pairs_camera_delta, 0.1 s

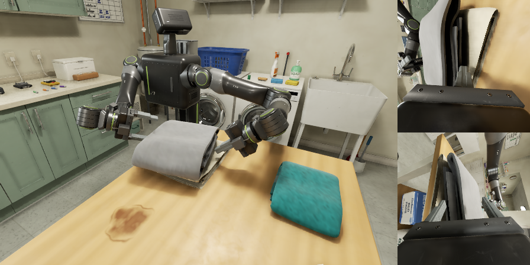R -178 -14 728, 90 17 39, 37 -77 -52, 88. L 72 60 684, -69 43 58, 59 79 13, 0. Camera 427, 2 -89 -46

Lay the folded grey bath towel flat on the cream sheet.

R: position x=-14 y=-3 z=+4 rotation rx=+0.0 ry=+0.0 rz=-0.1 | L: position x=+13 y=+1 z=-5 rotation rx=-0.1 ry=+0.0 rz=+0.0 grip=+1
